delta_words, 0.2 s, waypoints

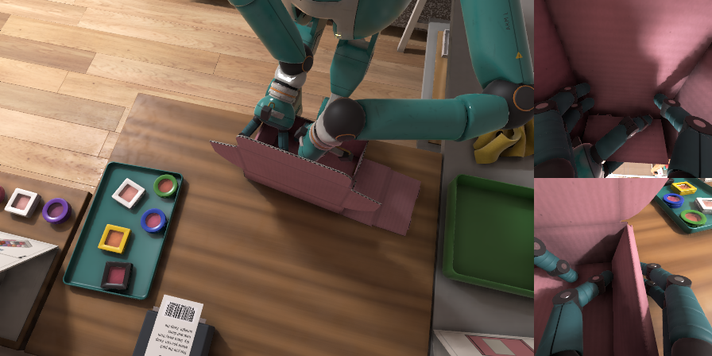R -31 794 382, -36 61 -71, -90 -3 44, 26, tips 0 -22 145, 12 21 147, -12 21 147. L 56 796 389, -30 94 15, -39 2 -92, 86, tips 0 53 145, 12 -53 145, -12 -49 147. Base. Camera 817, -1 92 39, 100 1 0

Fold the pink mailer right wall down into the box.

R up 3 tipaway 4 tipright 2 close 2t500501500i500500500m500500500 L right 1 down 7 tipnear 1 tipleft 1 close 18t500497500i500508501m500505500 B500500500
